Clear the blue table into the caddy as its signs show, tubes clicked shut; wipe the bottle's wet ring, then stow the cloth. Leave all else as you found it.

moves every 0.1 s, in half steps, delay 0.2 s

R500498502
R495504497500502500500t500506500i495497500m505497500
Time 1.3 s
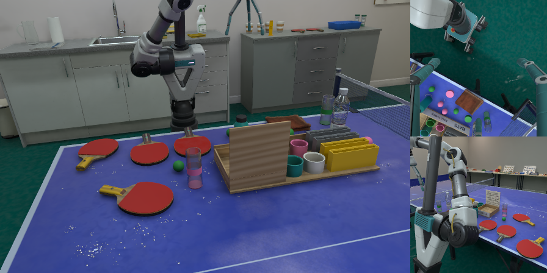C527 R547550630500600500597500523175t500404700i583548700m417548700e473507590

R486512487500506500500t500512500i490494500m510494500
R471526470500512500500t500512500i490494500m510494500
R457538452500518500500t500511500i491495500m509495500
R446552432500524500500t500511500i490495500m510495500e447514408
R441564419500530500500t500511500i490495500m510495500e444528393
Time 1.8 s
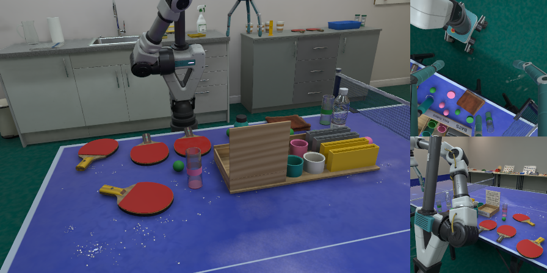C527 R546552629500600500598500520157t500415700i574542700m426542700e471507587

R443572407500534500500t500511500i491495500m509495500
R447576401500536500500t500511500i491494500m509494500
R456578397500538500500t500511500i491494500m509494500
R462580396500540502500t500511500i490494500m509494500e436532422
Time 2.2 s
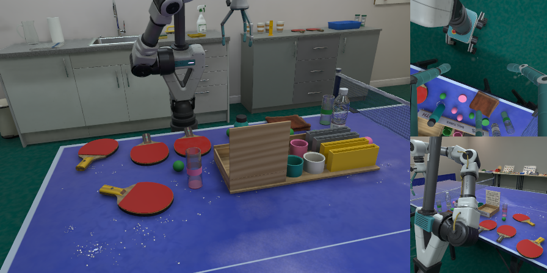C527 R536564614501600500600499502128t500430700i561536700m439536700e459511567

R469582394500540502500t500511500i490494500m510494500e443534431
R475582393500540502500t500511500i490494500m510495500e443534437
R479582392500540500500t500511500i490494500m510495500e448536443
R481582390498542500500t500512500i490494500m510494500
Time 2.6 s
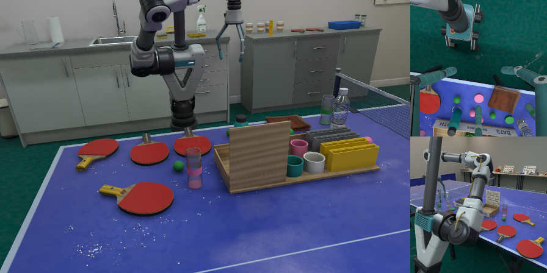C527 R530576598500600501598500482103t500443700i551529700m449529700e451515558

R485584391498542500500t500512500i490494500m510494500
R485584393498542500500t500512500i489494500m510494500
R487584391500542502500t500510500i489494500m511494500e468544457
R487584393500542502500t500506500i495498500m505497500e469542461
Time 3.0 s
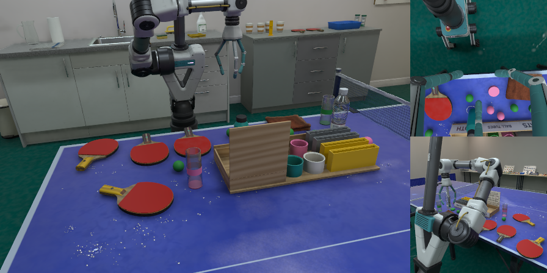C527 R526589580500600501592500460074t500458700i538522700m462522700e443521549

R487586393498542500500t500503500i496498500m505497500e469542463
R489588396498542500500t500505499i494497499m506497499e474542466
R488590398498544500500t500511497i486492496m514492496
R487592402498544500500t500499500i500499500m501500500
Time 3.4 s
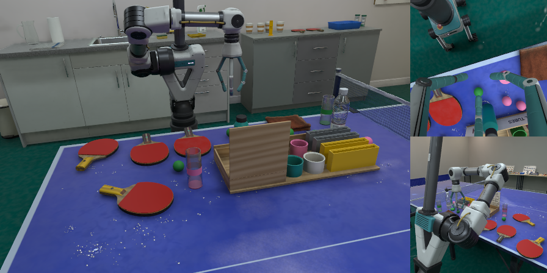C527 R524606560500600501577500437053t500468700i529517700m471517700e436529541

R489592412498544500500t500496501i504502501m496502501
R492586431498540500500
R495574456498532500500
R498556477498524500500e502524488
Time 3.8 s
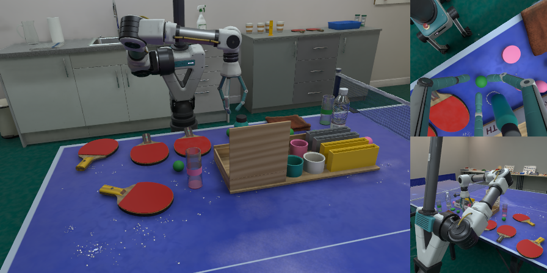C527 R522621543500600500559500419047t500469699i526515699m474515699e434537536

R500536492498516500500e503512495
hold
R502506502
R502500502500500500500
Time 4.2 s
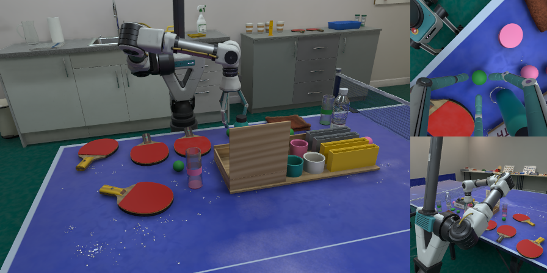C527 R521630539500600500548500412049t500469700i527515700m473516700e434539535

hold
hold
hold
hold
